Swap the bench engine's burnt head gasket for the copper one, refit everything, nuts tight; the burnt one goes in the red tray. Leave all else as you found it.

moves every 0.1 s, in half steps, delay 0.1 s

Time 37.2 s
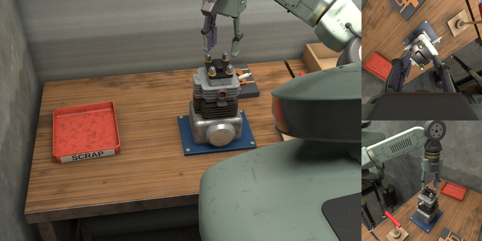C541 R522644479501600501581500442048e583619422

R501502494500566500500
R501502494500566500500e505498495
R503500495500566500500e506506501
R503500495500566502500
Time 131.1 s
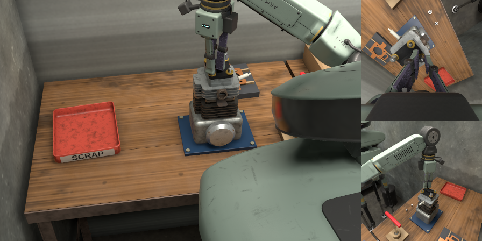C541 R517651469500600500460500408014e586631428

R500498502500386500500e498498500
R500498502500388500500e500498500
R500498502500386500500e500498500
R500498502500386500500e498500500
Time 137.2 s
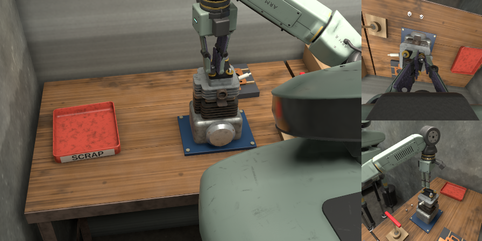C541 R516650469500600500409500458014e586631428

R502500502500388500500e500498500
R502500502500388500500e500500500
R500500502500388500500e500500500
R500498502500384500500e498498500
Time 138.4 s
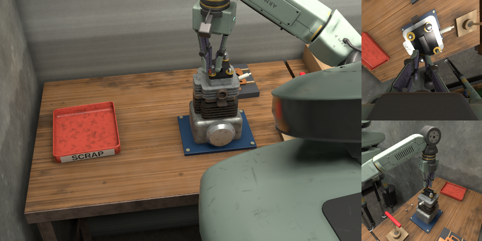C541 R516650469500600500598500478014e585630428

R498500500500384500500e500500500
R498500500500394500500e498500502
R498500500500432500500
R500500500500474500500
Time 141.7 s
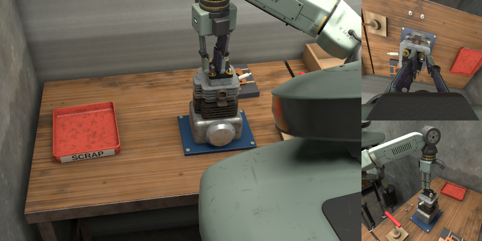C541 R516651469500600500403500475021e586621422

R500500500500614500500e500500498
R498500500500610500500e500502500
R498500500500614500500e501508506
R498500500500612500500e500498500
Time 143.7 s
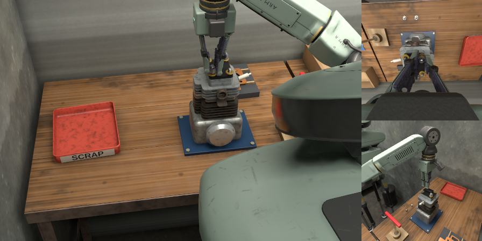C541 R516651469500600500402500480014e586631428

R502496500500388500500e500498498
R502496502500388500500e500498498
R502496502500388500500e500498500
R500496502500388500500e500498500
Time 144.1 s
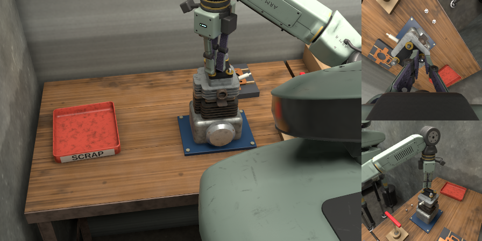C541 R517651469500600500448500414014e586631428

R500496502500390500500e498496500
R500496502500388500500e498498500
R500496502500388500500e498498500
R500494502500388500500e498498500
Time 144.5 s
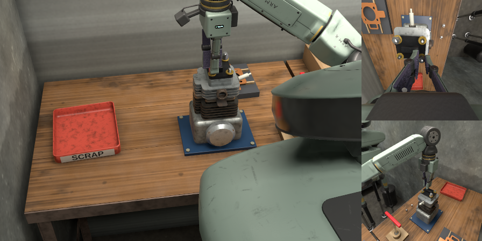C541 R517651469500600500527500404014e586630428

R500494502500388500500e498498500
R498494502500388500500e498498500
R498494502500390500500e496496499
R498494502500388500500e496496499
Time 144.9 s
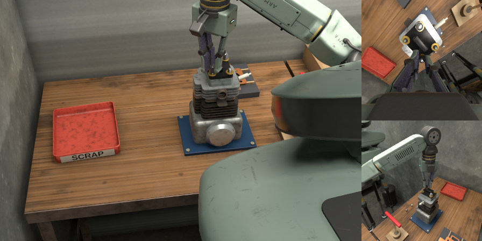C541 R516651469500600500589500455014e585630428

R498494502500388500500e498498500
R498494500500388500500e498498500
R498494500500390500500e498498500
R498496500500396500500e498498500
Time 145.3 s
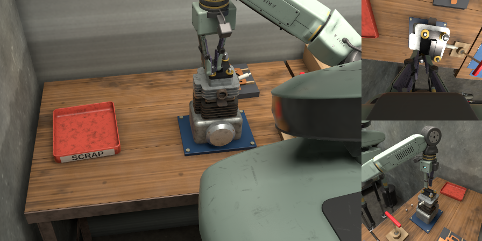C541 R516650470500600500594500535014e585630428

R498500500500432500500
R500500500500476500500
hold
hold
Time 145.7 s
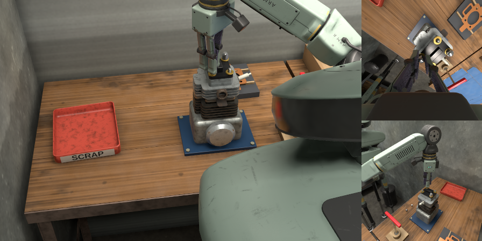C541 R516650469500600500566500576014e585630428

R498486489500510500500
R499472477500524500500e502470480
R496478452500552500500e516460467
R496498436500576500500e528462459
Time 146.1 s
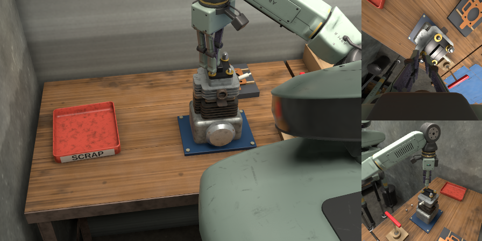C541 R516647467500600500572500570014e585627426

R496520436500590502500e535466454
R496538444498594502500e532488468
R498562454498594502500e532510485
R499582461498594502500e533532499
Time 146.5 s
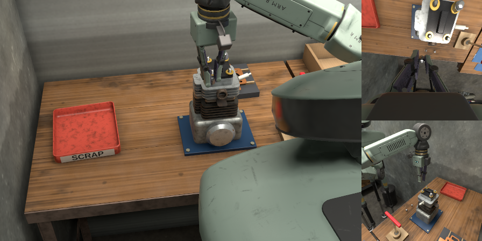C541 R515650454500600501599500516014e591621418

R499592469500594502500e530536503
R497594475500592500500e525538506
R499594477500592500500e522544511
R499590477500592502500e520534504
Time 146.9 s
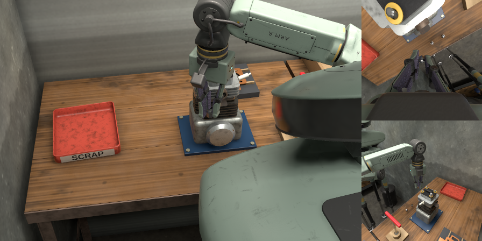C541 R514669447500600501586500450014e597628418

R500588480500594502500e517536506
R498586479500594500500e513528505
R499590477500594500500e512540511
R498586479500588500500e512536509
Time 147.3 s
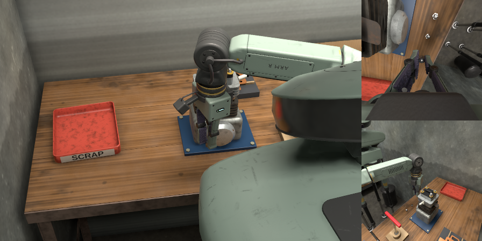C541 R514688443500600500535500406014e601635420

R500570484500568502500
R500550490500544502500
R499536494500522500500
R500526500500508500500
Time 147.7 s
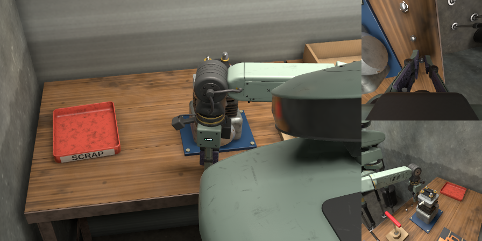C541 R514704439500600500485500401014e603640421

R500514500
R500504500
hold
hold
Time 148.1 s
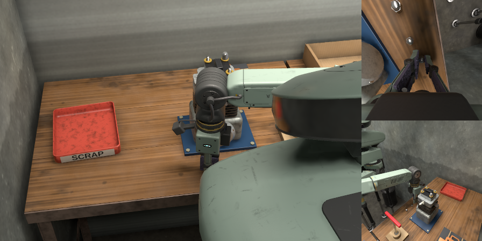C541 R514707439500600500482500402014e603641421

R500500500500500500513
hold
hold
hold
hold
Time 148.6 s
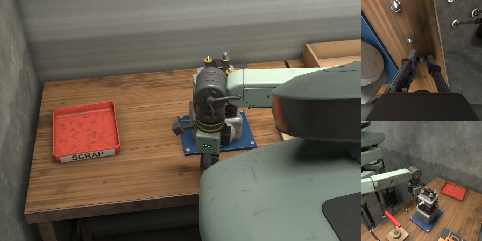C541 R514707439500600500482500402026e603641421

hold
R500490500
R500472500
R501450504500518500494e499484494
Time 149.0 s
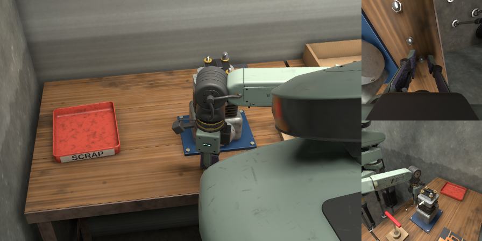C541 R514706439500600500482500402027e603641421

R502434511500548500500e498490498
R502424517500572500500e497484495
R504418519500586500500e493482496
R504416519500590500500e490462488
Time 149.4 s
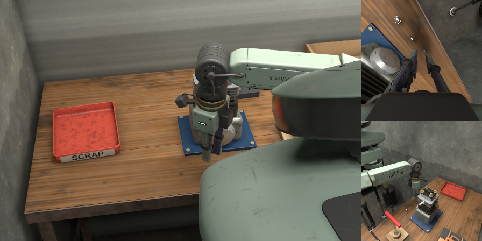C541 R514691442500600500446500416021e602638420

R504416519500590500500e488464491
R504414519500592500500e484458488
R504416519500590500500e483468494
R505414522500590500500e480468496
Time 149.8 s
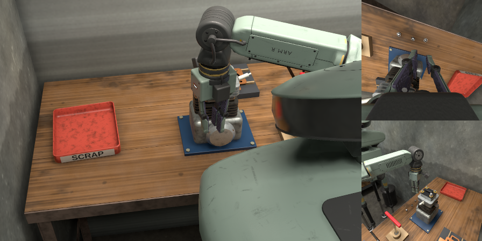C541 R515673446500600500406500467021e600630418

R505412522498590500500e476470499
R505410524498590500500e473462492
R506410528500590500500e471462493
R507418534500590498500e469472501
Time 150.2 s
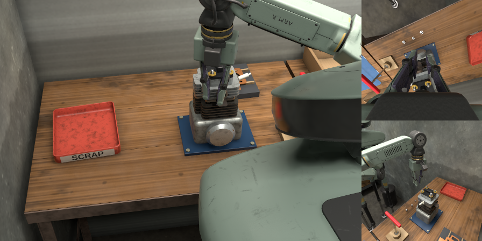C541 R516654451500600500406500533021e596623416

R508442537500588498500e473476502
R510468545500590500500e478486505
R513486554500592500500e482492508
R516502567500592500500e480492506
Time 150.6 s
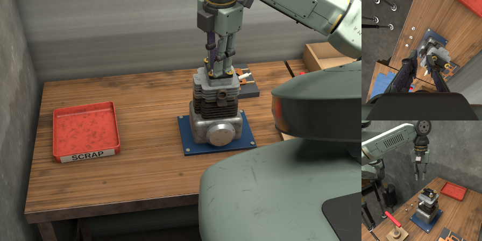C541 R518642459500600500446500584021e590618417

R519510582502590498500e475492509
R521512591502590498500e471500518
R519514588502588500500e470504522
R517518569502572500500e477506520
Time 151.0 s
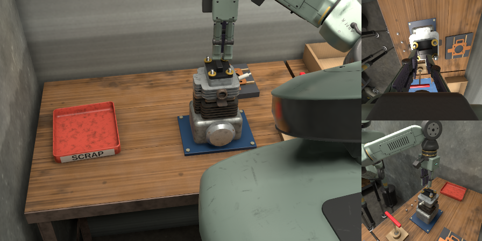C541 R522644476500600499509501600021e585617419

R511522541502544498500
R505524522502524498500
R500526508
R500520502
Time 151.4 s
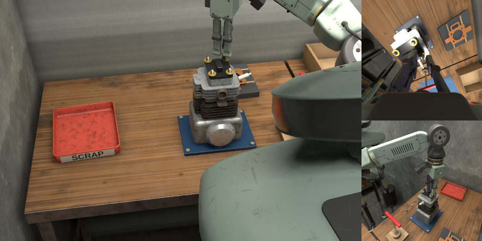C541 R524649485500600500539500592021e582619422

R500510500
hold
hold
R500502500500500502480
hold
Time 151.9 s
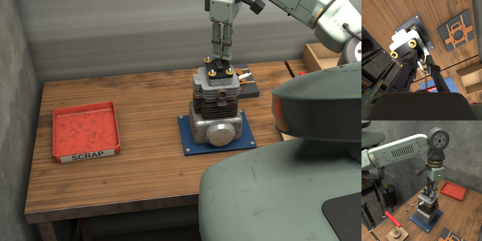C541 R524651485500600500539499592021e583619422

R500502500500500500500
hold
hold
hold
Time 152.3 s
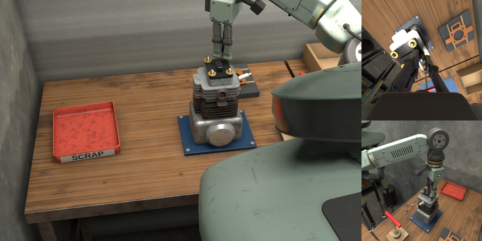C541 R524651485500600500539500592014e583620422

R500500500500496500500
R500500500500492500500
R500500500500490500500
R500500500500488500500
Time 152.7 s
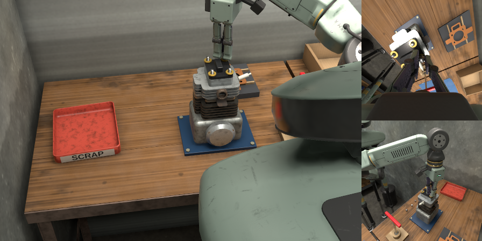C541 R524651485500600500536500593013e583620422

R500500500500486500500
R500500500500486500500
R500500500500484500500
R500500500500484500500
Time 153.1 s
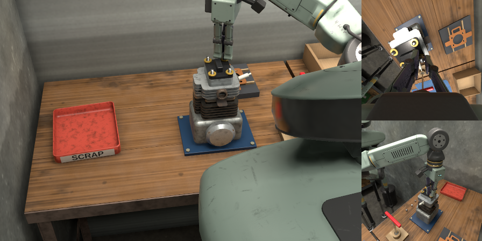C541 R524651484500600500528500596013e583620423

R500500500500482500500
R500500500500480500500
R500500500500478500500
R500500500500474500500
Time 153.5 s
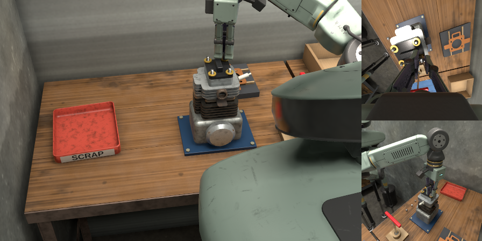C541 R524651484500600500515500599013e583621423

R500500500500466500500
R500500500500454500500
R500500498500440498500
R500500498500430498500
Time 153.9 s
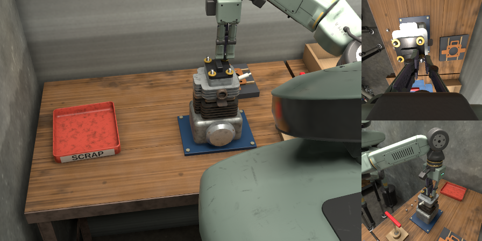C541 R524651484500600500489500599013e584623424

R500500498500414500500
R502500498500398500500
R502500498500392500500
R502500498500386500500
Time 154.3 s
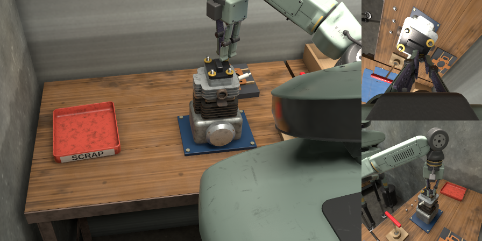C541 R524651484500600500434500575013e584627426

R502500498500386500500
R502500498500388500500e501512506
R502500500500386498500e500502502
R504500501500388498500e500498498
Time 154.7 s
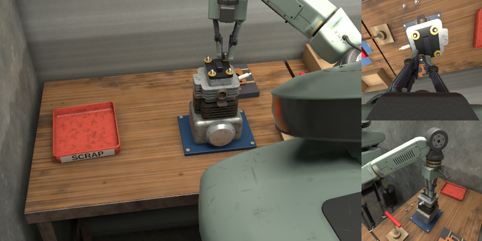C541 R525651484500600500400500501013e584631429

R504500501500386500500e502500498
R503500503500384500500e502500500
R502500502500388500500e500500500
R502500502500388500500e498498500
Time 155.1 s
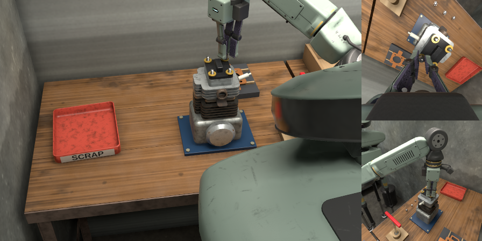C541 R525651484500600500432500427013e584631429

R502500502500388498500e498498500
R501500504500388498500e498500502
R499500504500388500500e498500502
R499500504500386500500e498500502
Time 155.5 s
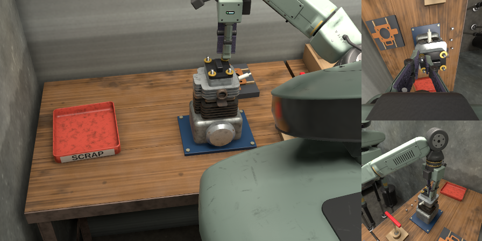C541 R525651484500600500508500400013e584630429

R499500504500386500500e498500502
R500500502500388500500e498500502
R498500502500388500500e498498500
R498500502500386500500e498498500
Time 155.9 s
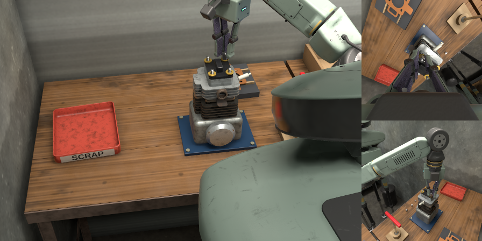C541 R525651485500600500579500439013e584630429

R498500502500388500500e498500502
R498500502500386498500e498500502
R498500500500412498500
R500500500500456500500
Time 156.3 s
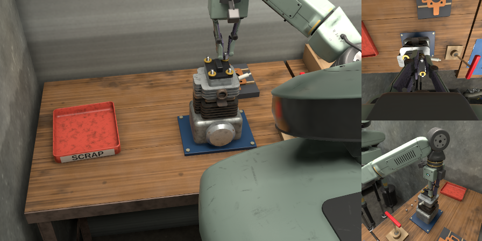C541 R525651485500600500598500518013e583630429

hold
hold
R500500500500504500510
R500500500500510500508
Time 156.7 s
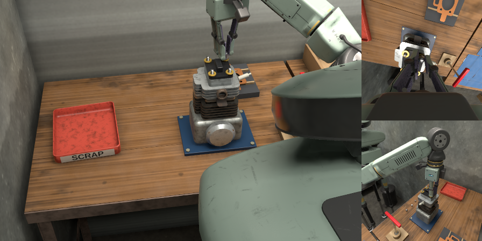C541 R524651485500600500593500537013e583631430

R500500500500530500500
R500500498500554500500e505484487
R502500498500582500500
R502500498500604500500
